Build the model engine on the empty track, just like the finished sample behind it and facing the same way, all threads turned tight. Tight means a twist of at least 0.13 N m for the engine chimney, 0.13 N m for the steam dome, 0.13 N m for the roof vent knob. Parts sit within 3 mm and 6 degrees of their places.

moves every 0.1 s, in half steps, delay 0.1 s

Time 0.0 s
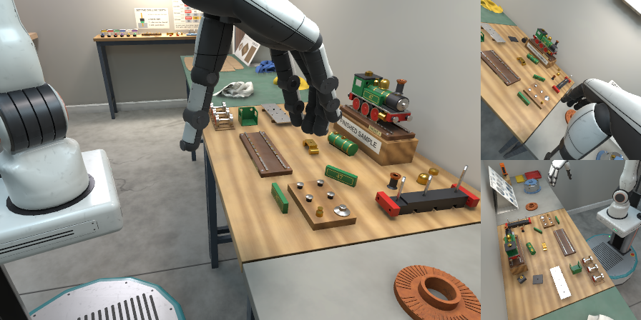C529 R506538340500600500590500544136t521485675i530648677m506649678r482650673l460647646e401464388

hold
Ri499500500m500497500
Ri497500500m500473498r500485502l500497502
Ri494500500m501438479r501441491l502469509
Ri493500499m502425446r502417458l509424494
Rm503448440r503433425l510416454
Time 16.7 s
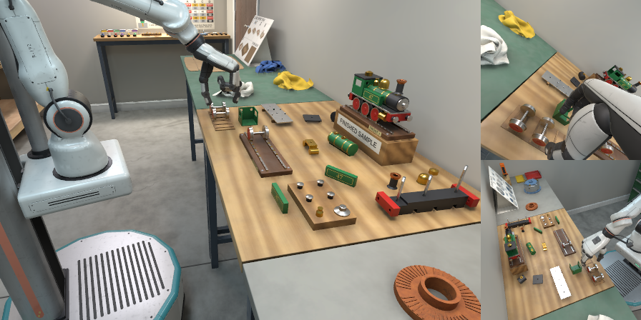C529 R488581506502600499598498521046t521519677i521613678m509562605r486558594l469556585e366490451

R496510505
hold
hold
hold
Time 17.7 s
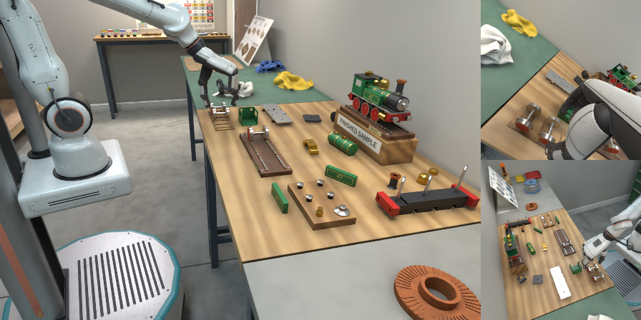C529 R488584507501600500598499521046t521519677i521613678m509562605r486558594l469556585e368490451

R500526497
R498530499
R498524499
R498520499
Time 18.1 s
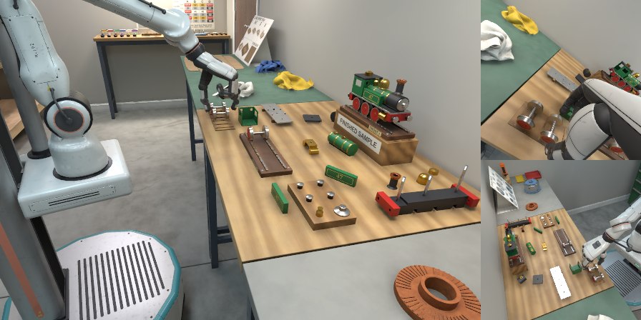C529 R488588507500600500598500521046t521519677i521613678m509562605r486558594l469556585e369490452

R498518499
R500510500
hold
hold
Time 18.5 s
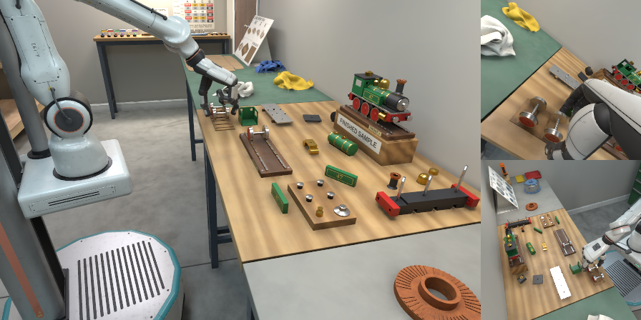C529 R487592507501600500598500521046t521519677i521613678m509562605r486558594l469556585e370489452

Rt500504500i500497500
Rt500506500i500495500
Ri500495500
Rt500505500i500495500
Rt500504500i500495500
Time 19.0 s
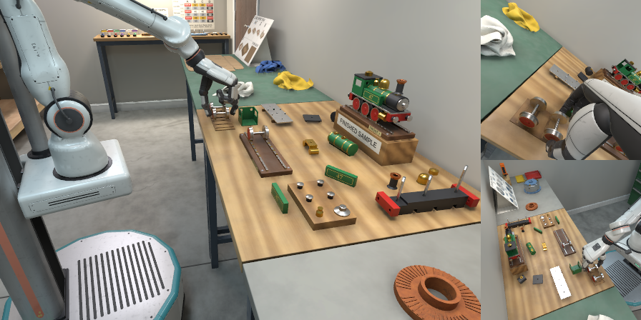C529 R487592507501600500598499521038t521525677i521608678m509562605r486558594l469556585e370489452

Rt500504500i500495500
Rt500505500i500495500
Rt500500499i500495500
Rt500502500i500499500
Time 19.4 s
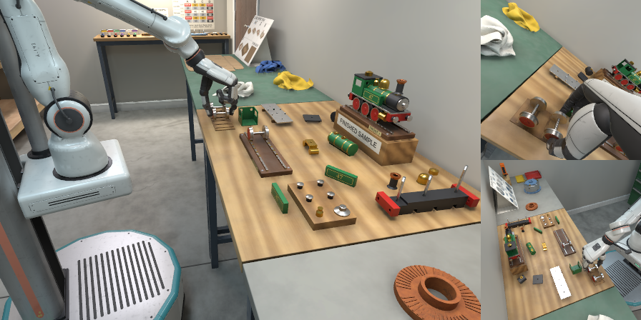C529 R487592507501600500598499521033t521528677i521603678m509562605r486558594l469556585e370489452

Rt501508499i501493499m500500498r500500498l501500498
Rt501516497i501487497m500499495r500500496l501501496
Rt501519496i502482496r500500496
R501496498m500500495r500500496l501501496
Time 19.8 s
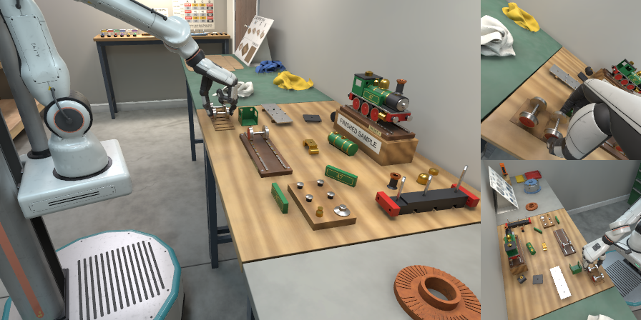C529 R487592507501600500598499521031t522529677i522602678m509561603r486558591l470556583e370489452

R501476498t501518497i502482496m500500495r500500496l501501497
R502452494m500500496r500501496l501501497
R513438475m500500496r500501496l500501497
R528434448m500500496r500501496l500501497
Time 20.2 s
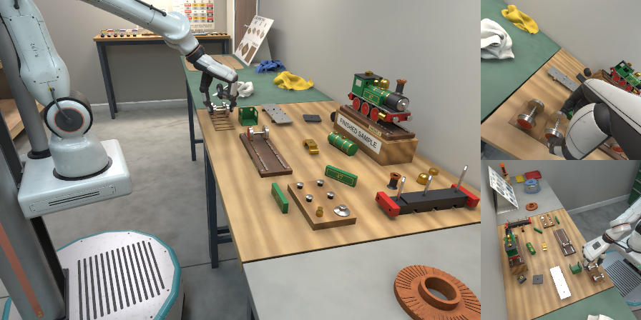C529 R488588507501600500598499521030t522530676i521601678m509561596r486558586l470557578e369490452

R539444426m500500496r500501496l500501497
R546454414m500501497r500501496l500501497
R547468409
R550476406m500502498r499502498l500500498
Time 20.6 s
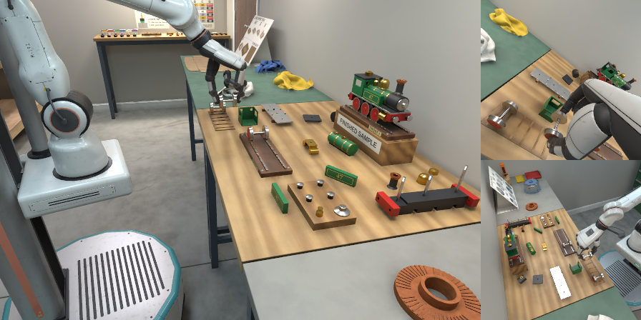C529 R495575492501600500598499522030t522530677i521601678m509561591r486559581l469559574e367490454

R552484403
R551488405
R548492405
R550494403
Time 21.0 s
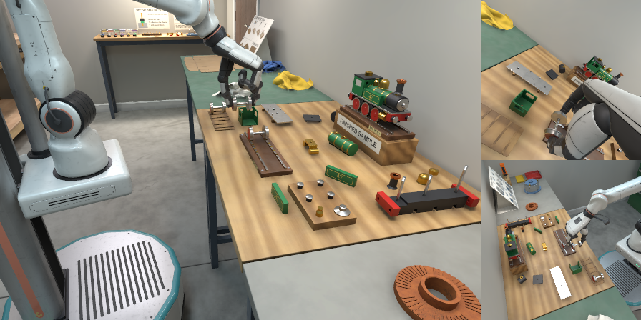C529 R507572471500600501598500522031t521530677i521601678m509563589r485561580l469559572e374489457

R551500402
R549510408
R535538433
R522564458
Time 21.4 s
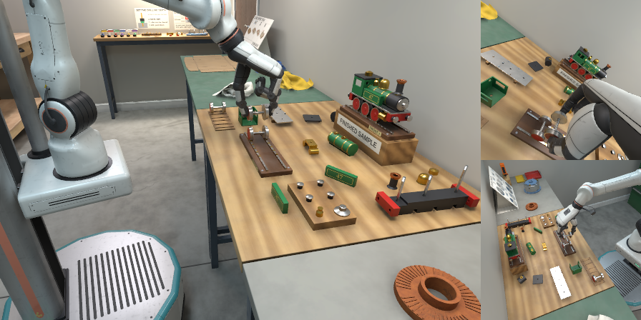C529 R518572451500600501598500522031t522530677i521601678m509563589r485561580l469559572e387489456

R508568481
R499554494
R496526502
R497508503
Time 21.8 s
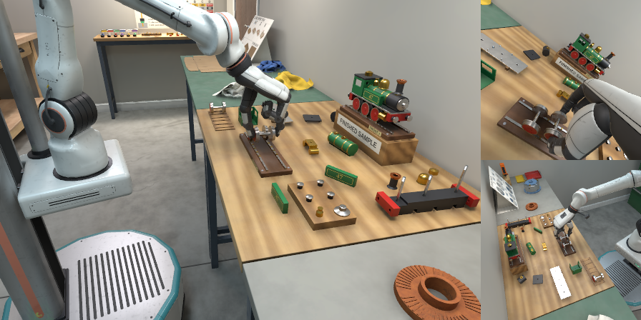C529 R521585444500600500598500522031t521530677i521601678m509563589r485561580l469559572e394490454

hold
hold
hold
hold
hold
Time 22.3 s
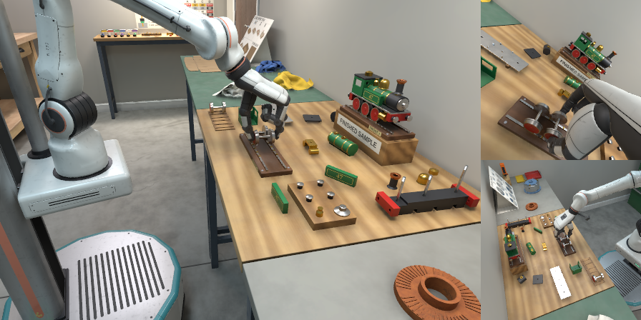C529 R521587445500600500598500521031t521530677i521601678m509563589r485561580l469559572e394490454

R496496502
hold
R499498502
hold
hold
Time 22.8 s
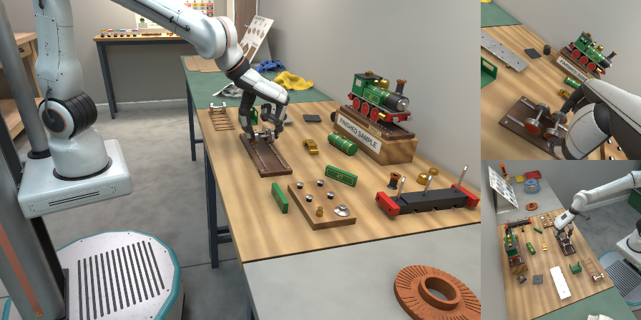C529 R521586445501600500598500521031t521530677i521601678m509563589r485561580l469559572e394490454

R496502499
R496506499
R497508500
R497508500
